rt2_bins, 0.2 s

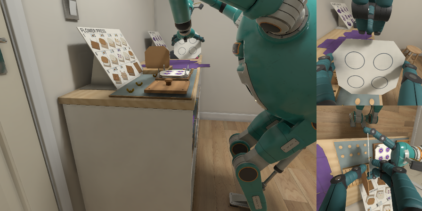R 403 -244 1055, -1 39 -92, 0 92 39, 11, tips 0 -15 145, 12 13 146, -12 14 146. L 398 -217 983, -1 -92 -38, -100 0 4, 126, tips 0 83 141, 12 -84 141, -12 -84 140. Base. Camera 294 923 1016, 23 -91 -34, -97 -23 -4

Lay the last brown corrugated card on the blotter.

0 146 133 131 85 128 128 231 128 128 128 128 129 128 128 128 128 131 150 120 160 127 128 0 128 128 128 128 128 128 128 128 128 128 128 128
